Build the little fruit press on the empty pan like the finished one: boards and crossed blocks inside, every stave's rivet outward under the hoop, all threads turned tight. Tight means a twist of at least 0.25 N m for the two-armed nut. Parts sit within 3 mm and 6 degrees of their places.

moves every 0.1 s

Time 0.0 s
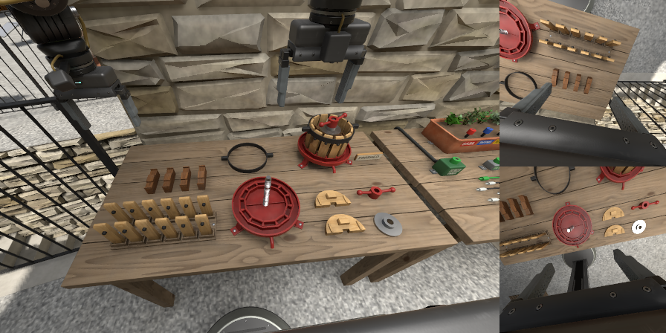C547 R535551338500600500599500511110e585482298 L419573350500600500401500489110e400497290

hold
B500500497
B499500487
B498500474
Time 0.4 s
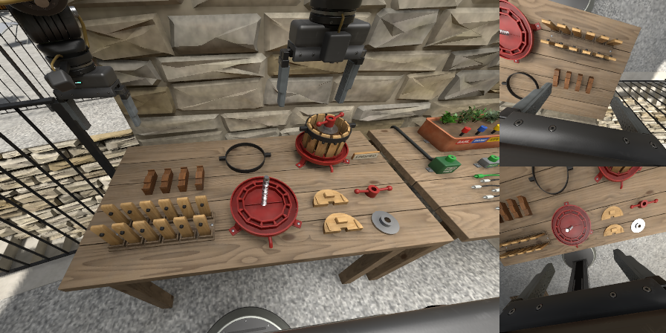C547 R535551338500600500599500511110e585482298 L420573350500600500401500489110e399497288

R502500500 B497500462
L504499500 B496500451
R503500499 B495500441
R502500499 B494500433
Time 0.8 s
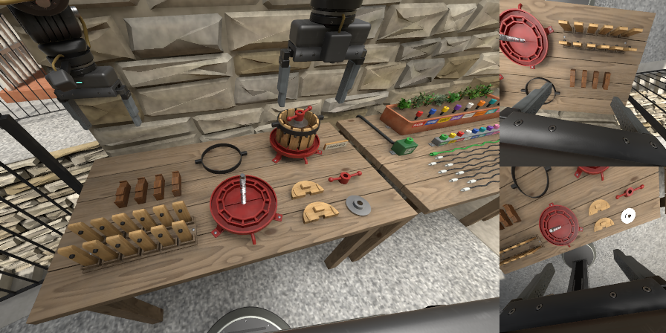C547 R535551338500600500599500511110e583482300 L420573350500600500401500489110e398497287

L501500500 B493500429
B493500425
L501499500 B494500425
B494500424
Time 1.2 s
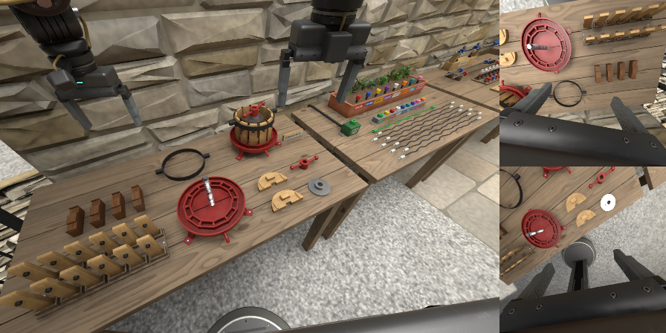C547 R536551338500600500599500511110e585482298 L420573350500600500401500489110e400497290

B494500427
B494500432
B494500439
L498500499 B495500448
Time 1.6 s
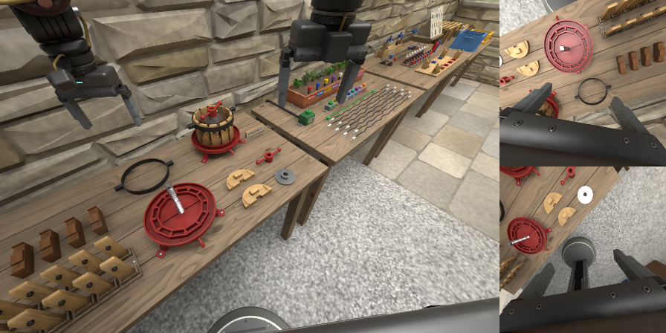C547 R535551338500600500599500511110e583482299 L420573350500600500401500489110e398497288

B497500459
B498500472
L498501500 B498500484
R497500501 L497501499 B502500495
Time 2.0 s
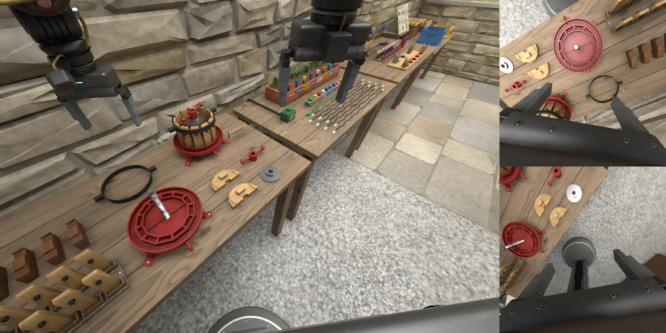C547 R535551338500600500599500511110e585482297 L420573350500600500401500489110e400497289

B512500500
B527500501
B540500501
B551500501
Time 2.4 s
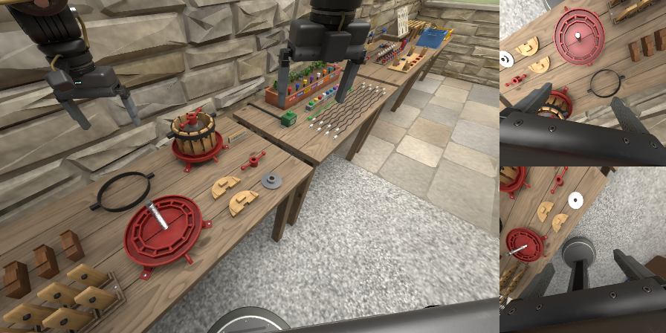C547 R535551338500600501599500511110e585482296 L419572350500600501401500489110e400497288

B556500501
B554500501
B547500501
B536500501
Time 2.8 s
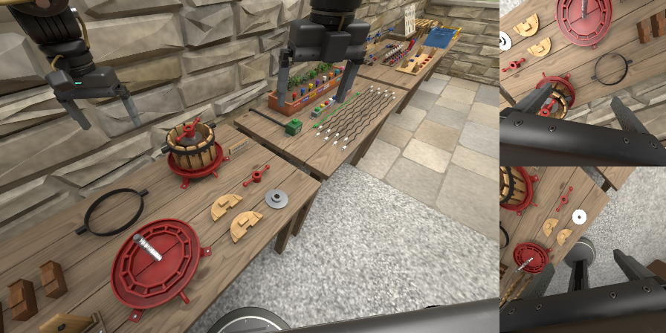C547 R535552338500600500599500511110e585482294 L419573349500600499401500489110e400497286

B522500501
B507500502
B499500509
B497500522
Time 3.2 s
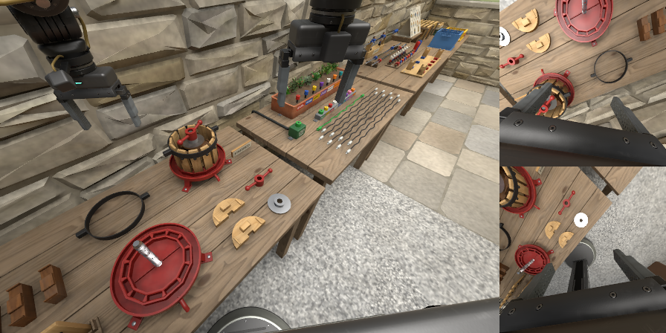C547 R535551338500600500599500511110e585482297 L419573350500600500401500489110e400497291

B496500536
R497500502 L497501501 B495500548
R497501502 L496502501 B495500558
R498500500 B495500566
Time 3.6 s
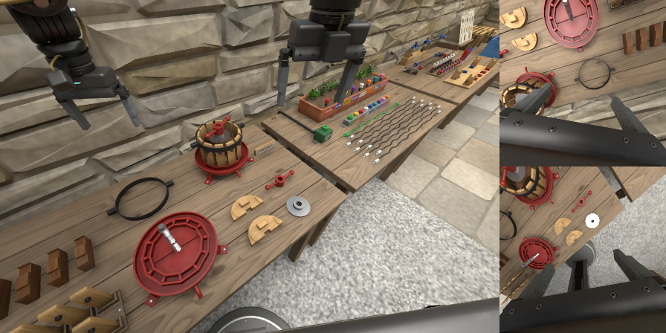C547 R535551338500600500599500511110e585482297 L419573349500600500401500489110e399497289

B494500572
R499499498 B493500574
L500499498 B493500573
B493500572
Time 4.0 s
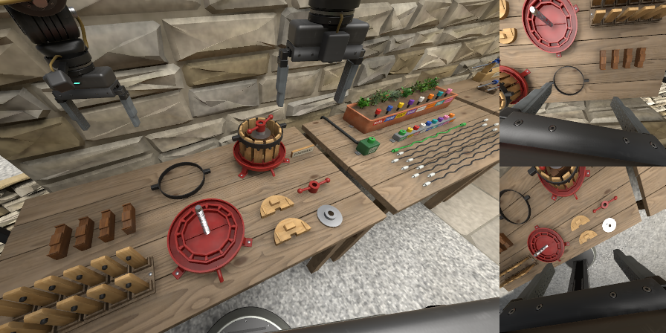C547 R535551338500600500599500511110e587482296 L419573349500600500401500489110e401497293

B494500568
B495500559
B496500549
R502500500 L502500501 B496500539
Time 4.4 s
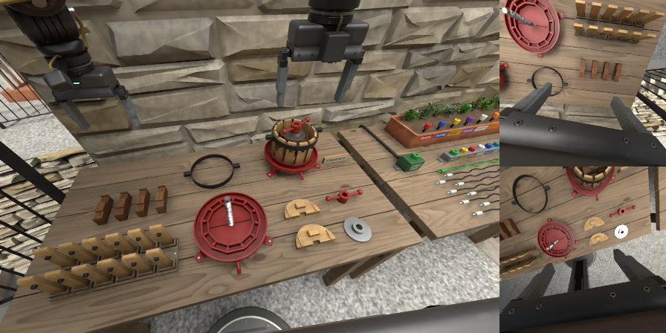C547 R535551338500600500599500511110e586482297 L419573349500600500401500489110e401497291

B497500525
R503500500 B499500511
L503499501
hold
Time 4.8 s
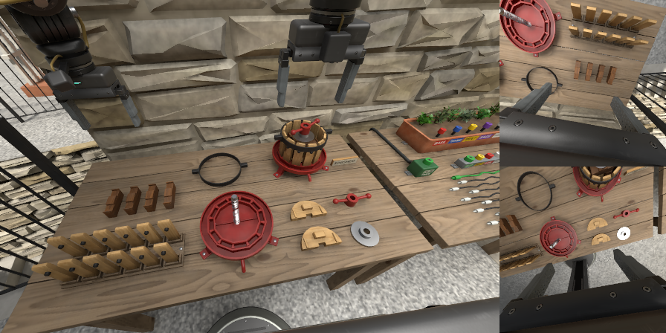C547 R535551338500600500599500511110e585482298 L419573350500600500401500489110e399497290

hold
hold
hold
R500499499 L500499499
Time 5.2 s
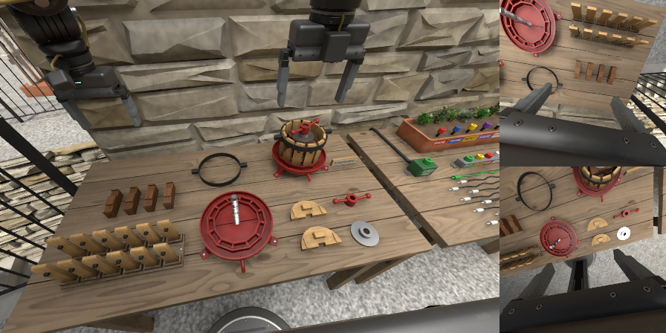C547 R535551338500600500599500511110e585482298 L419573350500600500401500489110e400497290

R501495500e500494500 L501494500e500494500
R501487501e500487500 L501487501e500487500
R500479500e499480500 L500479500e500480500
R499473499e498476498 L499474499e501476499
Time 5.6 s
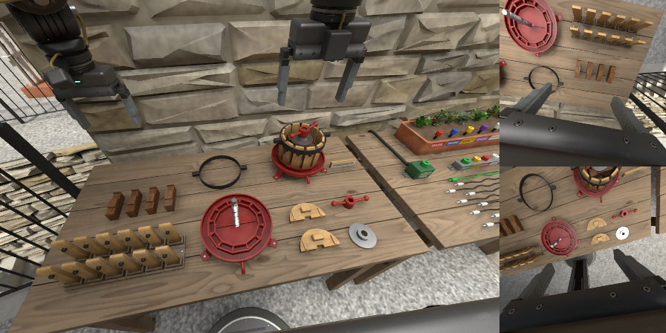C547 R535551338500600500599500511110e585483297 L419572349500600500401500489110e400498289

R499472499e498475497 L499472499e502475499
R500474499e499476499 L500474500e502476500
R500478500e500478500 L501478500e500478500
R501480501e500479501 L501479501e499479500
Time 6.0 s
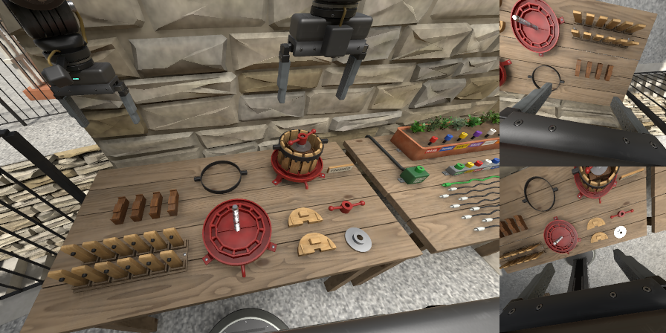C547 R535549338500600500599500511110e584481297 L420571350500600500401500489110e400496289

R500478501e500478500 L500478501e500478500
R500477500e500477500 L499477500e500477500
R499477499e500477500 L500477499e500477500
R500478499e500478500 L500478499e499478500
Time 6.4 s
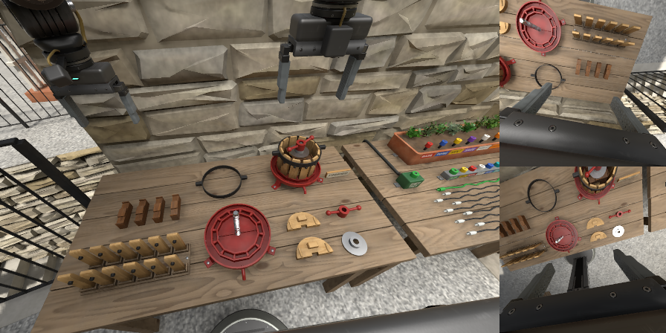C547 R535549338500600500599500511110e584482297 L420571350500600500401500489110e400497289

R500480500e501479501 L500481500e499479501
R501486501e503482503 L500486500e497482501
R500493500e503490503 Le497490501
R500499500
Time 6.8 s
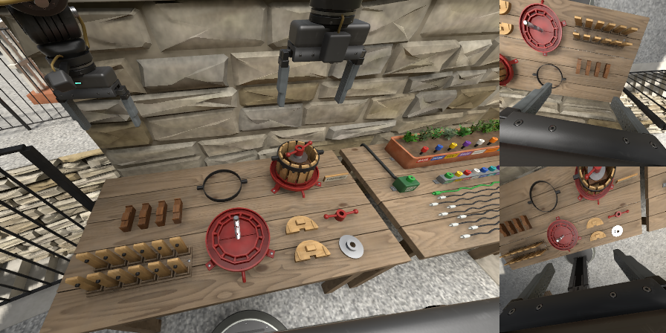C547 R535551338500600500599500511110e585482298 L419573349500600500401500489110e399497290

hold
hold
hold
hold
R501506500501495500460e502499499 L501505500500505500460
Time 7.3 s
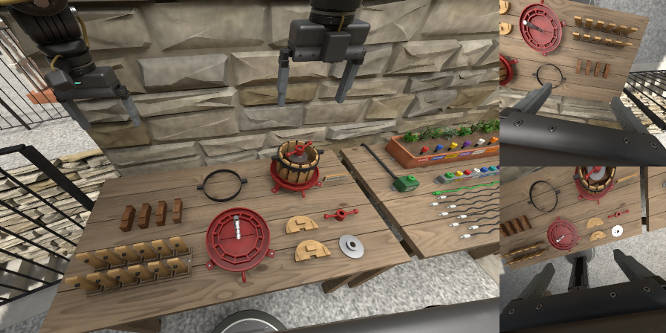C547 R535551338500600500599500511110e585482298 L419573349500600500401500489110e399497289

R503516501501489500460e507502501 L501513500499511500460
R506532503502478501460 L501527500498521500460
R508546505503469501460 L502537501497530500500
R510559506503460502466 L503548501497539501500
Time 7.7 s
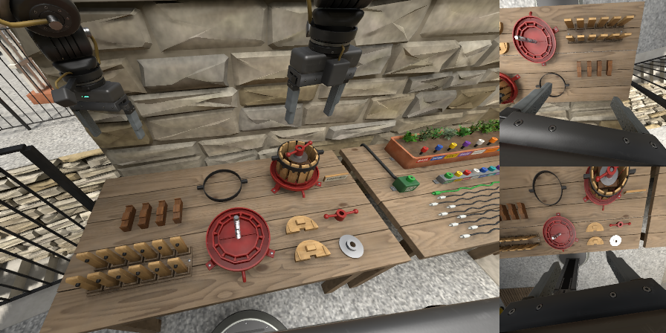C547 R537563339499600503593499538077e590486301 L420582350500600498401500516110e399501293

R511565507503455503500e524529522 L504553501497543501500e497527519
R512568506503453504500e524533522 L503556500497545502500e496534522
R511567505503453504500e521535522 L502555500497545502460e497537522
R510567504503453504500e521543525 L501555500497545503460e500535521
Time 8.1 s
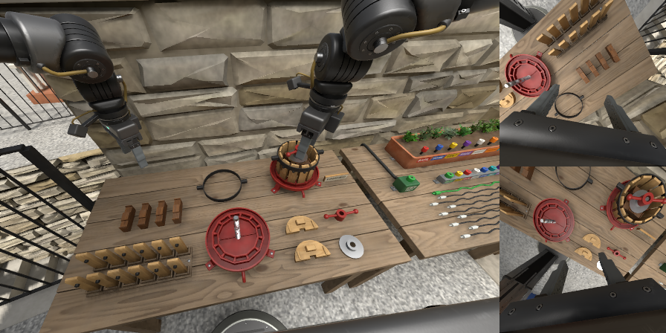C547 R541590341492600504552500585058e599499310 L421604349495600494428500570077e398513301

R510568503502452505500e521550526 L501556500498545503471e500537520
R511568503501453505500e521557525 L502555502499545504500e500538517
R512568504501453505500e518561523 L503556502499545504500e500539515
R512569503500452505500e512560520 L503556502500546504500e500541514
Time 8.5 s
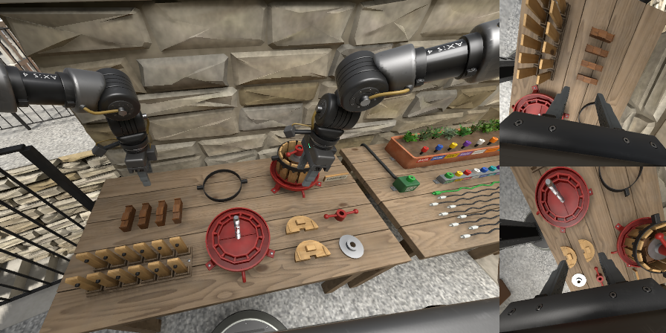C547 R546617343485599498489500599058e607521320 L422627350487599498483500599048e398529308

R512567503499452505500e505557517 L502555502500546504500e498541511
R512568502498452504500e497555516 L502556502501546503500e494546508
R512568502498452504500e491555515 L502556502501546503500e491549504
R513568502497452503500e483553515 L503556503502546503500e490550501
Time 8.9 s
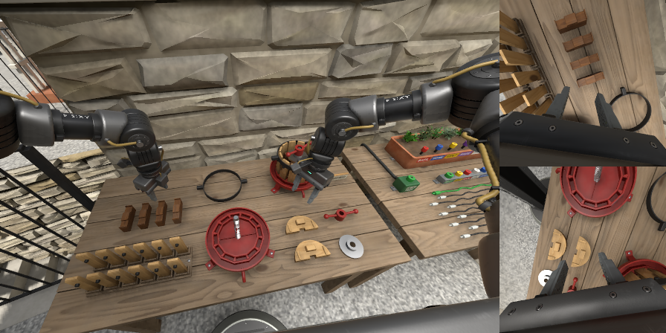C547 R551645344485598484430501572058e606543327 L423649351484598508545500589048e397547312

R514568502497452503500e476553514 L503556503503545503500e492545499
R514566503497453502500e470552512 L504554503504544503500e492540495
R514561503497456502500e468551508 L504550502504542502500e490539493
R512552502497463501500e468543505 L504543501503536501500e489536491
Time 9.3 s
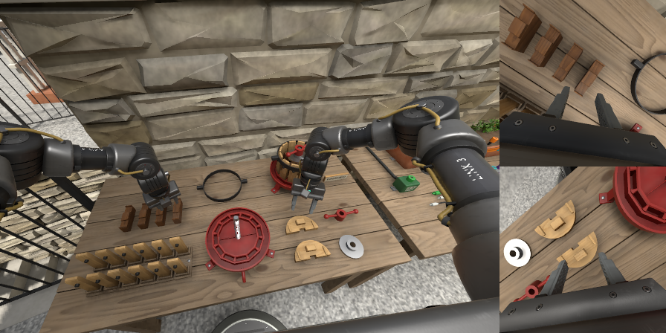C547 R556671345495596472401500516058e595565332 L424671352489597520588500548048e394564310

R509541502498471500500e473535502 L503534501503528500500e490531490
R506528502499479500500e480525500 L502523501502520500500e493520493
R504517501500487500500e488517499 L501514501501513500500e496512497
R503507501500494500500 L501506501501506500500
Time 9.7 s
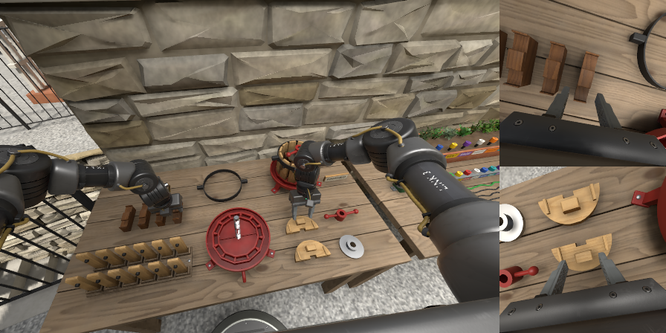C547 R559684345504595469401500485058e587576332 L426682352495597525598500519048e392573307

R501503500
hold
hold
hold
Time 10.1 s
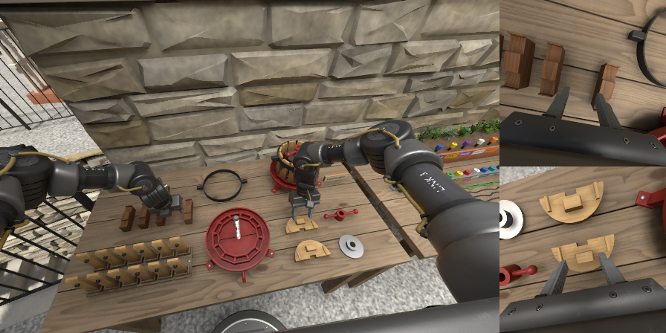C547 R559685345505595469401500483058e586577333 L426682352495597526599500517048e391574307

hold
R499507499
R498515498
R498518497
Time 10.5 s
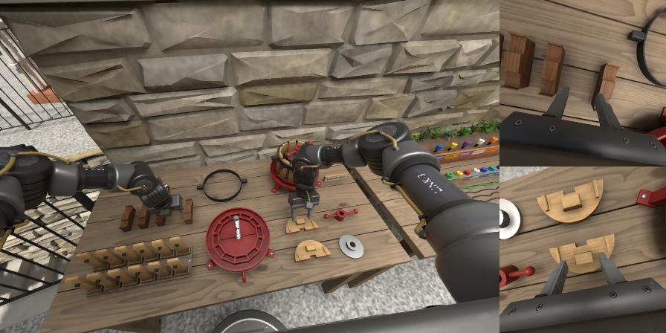C547 R559687345505595469401500483058e585579332 L425682352495597526598500517048e391573307

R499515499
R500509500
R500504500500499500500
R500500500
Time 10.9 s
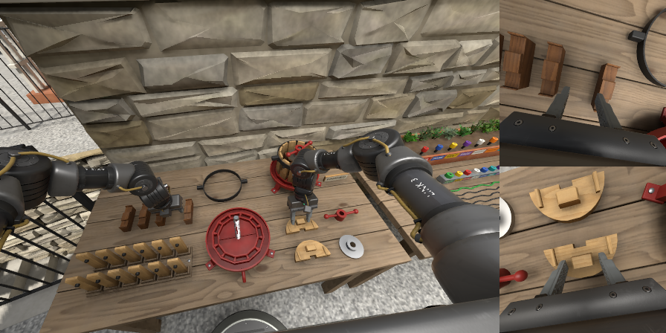C547 R559692345505595469402500483058e583582332 L426682352496597526598500517048e391573307

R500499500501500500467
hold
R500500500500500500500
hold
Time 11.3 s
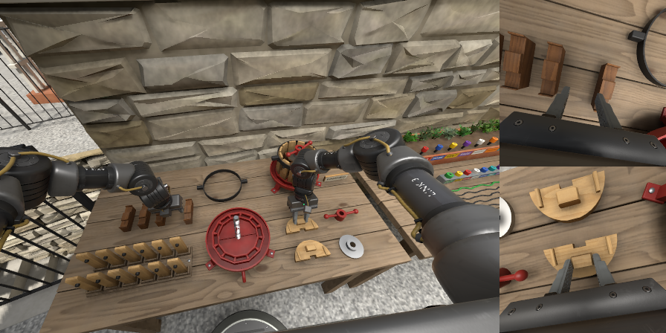C547 R559691345505595470401500483038e584582332 L426682352496597526598500517048e391573307

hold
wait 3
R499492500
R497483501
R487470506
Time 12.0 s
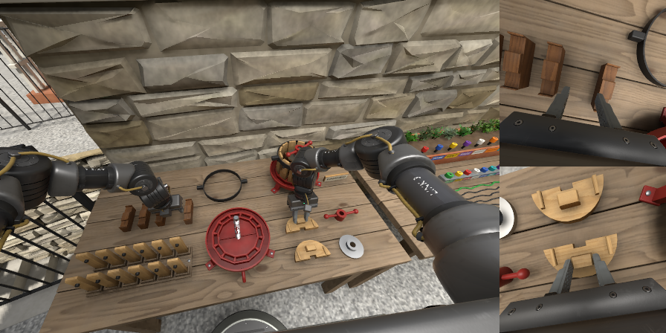C547 R558690345505595470402500482038e584579332 L426682352496597526598500517048e391573307

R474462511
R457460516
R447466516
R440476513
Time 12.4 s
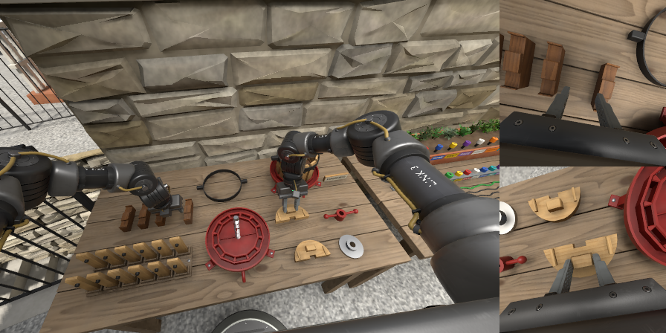C547 R544674350505595470402500482038e574571335 L425682352495597526598500517048e391573307

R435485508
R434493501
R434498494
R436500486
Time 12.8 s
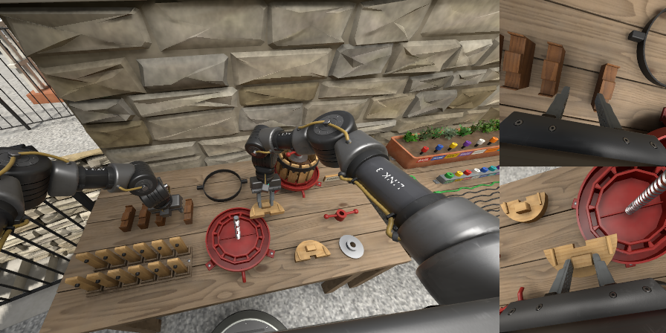C547 R521670352505595469402500482038e550572333 L426682352495597526598500517048e391573307

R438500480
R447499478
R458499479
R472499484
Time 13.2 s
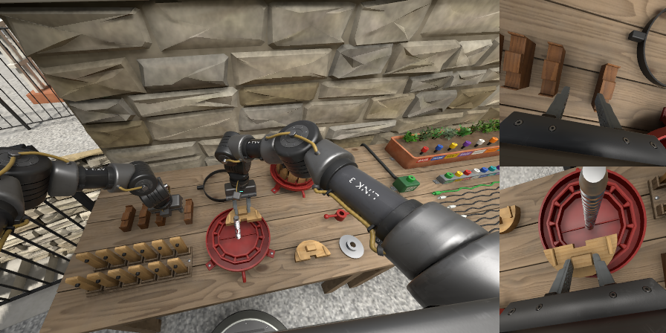C547 R496670344505595470402500482038e533574328 L426682352496597526598500517048e391573307

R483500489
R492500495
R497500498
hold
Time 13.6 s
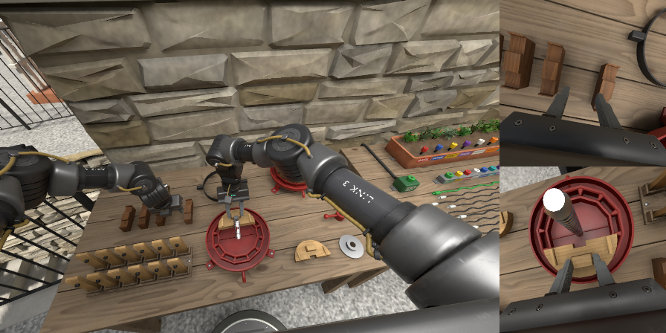C547 R491670341505595470402500483038e529575326 L426682352496597526598500517048e391573307

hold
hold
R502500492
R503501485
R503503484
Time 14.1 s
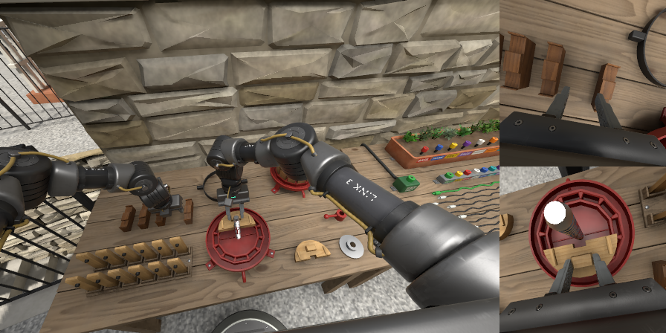C547 R492670338505595470402500482038e532575327 L426682352496597526598500517048e391573307

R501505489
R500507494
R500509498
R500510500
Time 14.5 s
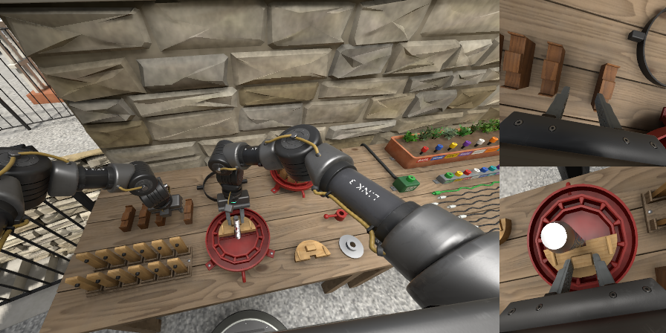C547 R492673335505595470402500482038e534577328 L426682352496597526598500517048e391573307

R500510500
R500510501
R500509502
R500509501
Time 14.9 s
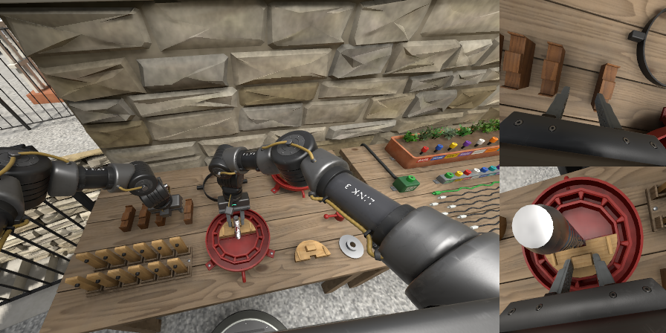C547 R492677335505595470402500482038e532579326 L425682352495597526598500517048e391573307

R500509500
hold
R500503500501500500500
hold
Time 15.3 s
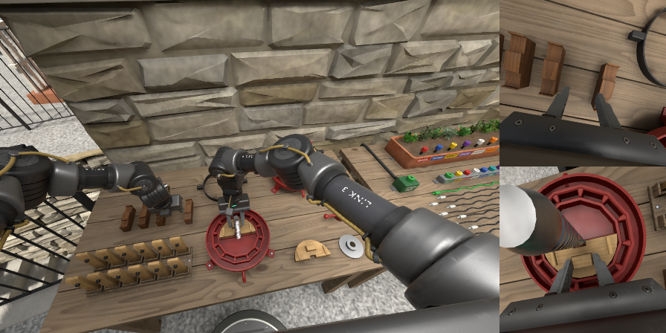C547 R492679336505595470402500482038e531581326 L426682353496597526598500517048e391574308

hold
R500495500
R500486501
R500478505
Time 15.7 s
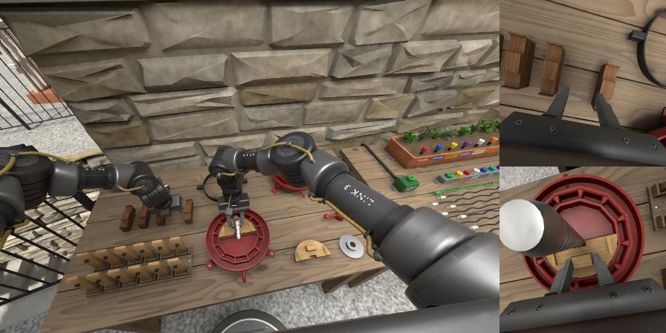C547 R492677335505595470402500482038e532579326 L426682352496597526598500517048e391573307

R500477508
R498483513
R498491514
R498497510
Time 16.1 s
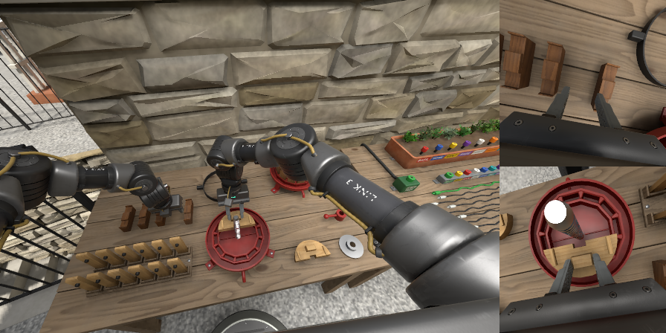C547 R491670340505595470402500483038e530575327 L425682352495597526598500517048e391573307

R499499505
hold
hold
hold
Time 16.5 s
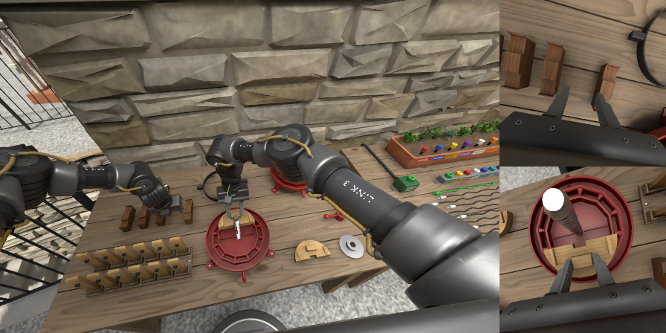C547 R491670341505595470402500482038e529575326 L426682352496597526598500517048e391573307

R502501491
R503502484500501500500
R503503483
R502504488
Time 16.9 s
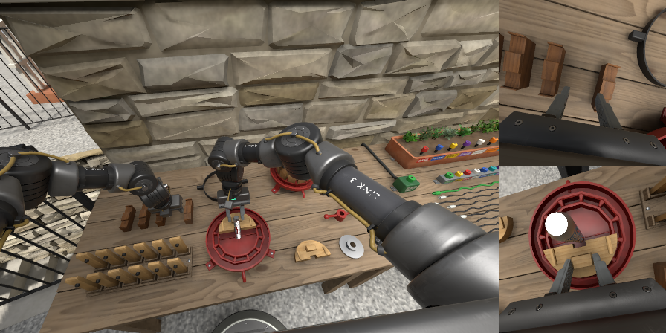C547 R492671336505595470401500483038e534575328 L426682352496597526598500517048e391573307

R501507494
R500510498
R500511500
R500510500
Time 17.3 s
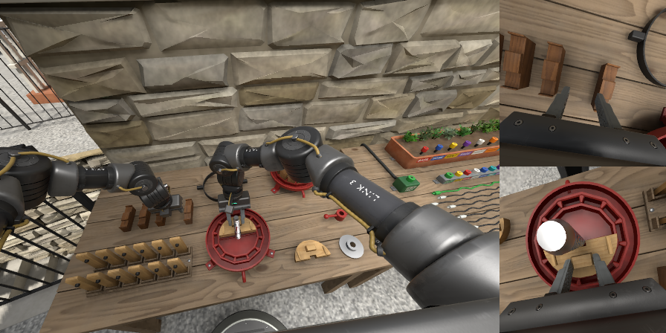C547 R492675335505595470401500483038e534578327 L426682352496597526598500517048e391573307

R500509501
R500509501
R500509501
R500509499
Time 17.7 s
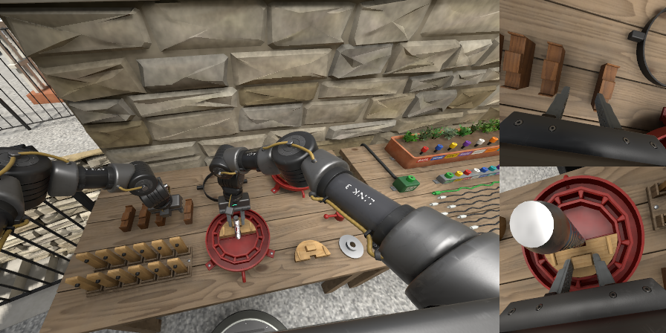C547 R492677335505595470401500483038e532580326 L425682352495597526598500517048e391573307

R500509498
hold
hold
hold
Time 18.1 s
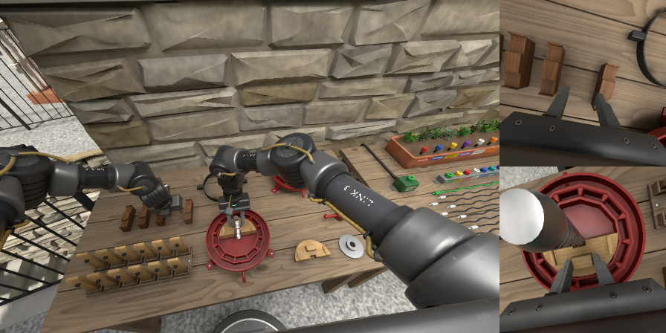C547 R492678336505595470401500484038e531580326 L425682353495597526598500517048e391574308

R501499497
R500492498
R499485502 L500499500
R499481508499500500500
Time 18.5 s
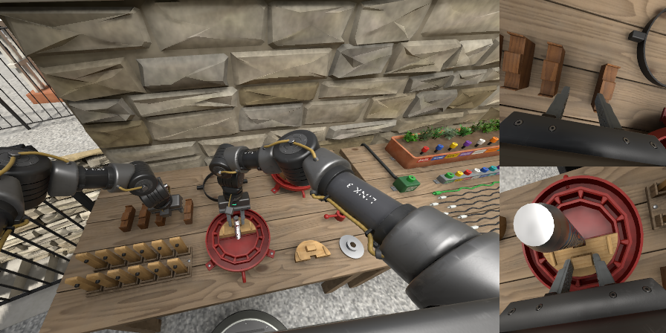C547 R492676336505595470401500483038e533578326 L426682352496597526598500517048e391573307

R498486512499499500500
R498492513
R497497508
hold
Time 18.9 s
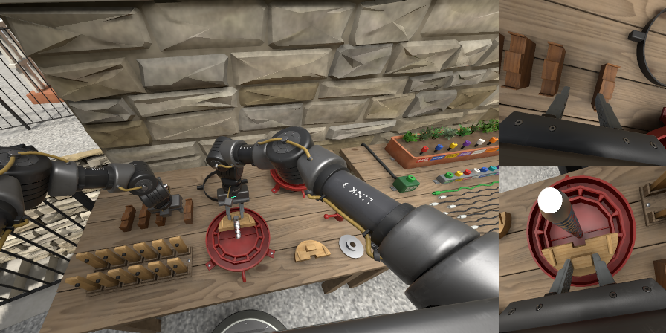C547 R491672340505595469402500483038e529576325 L426682352496597526598500517048e391573307

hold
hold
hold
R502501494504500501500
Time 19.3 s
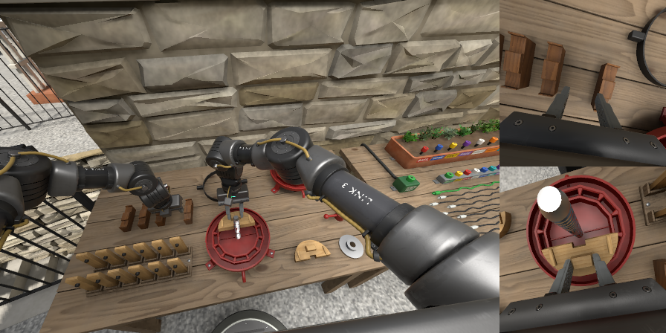C547 R491672340505595470402500483038e528576326 L425682352495597526598500517048e391573307

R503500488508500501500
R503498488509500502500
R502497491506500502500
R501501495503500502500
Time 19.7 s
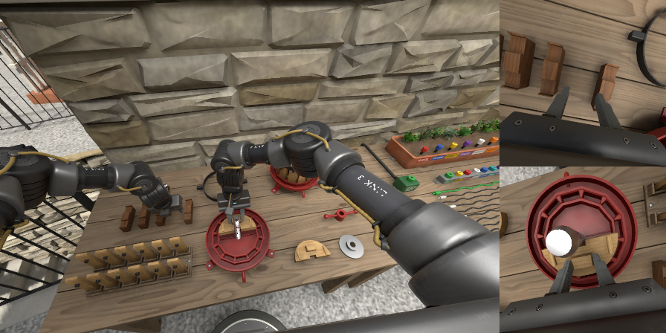C547 R492672336503598480402500482038e539575330 L425682352495597526598500517048e391573307

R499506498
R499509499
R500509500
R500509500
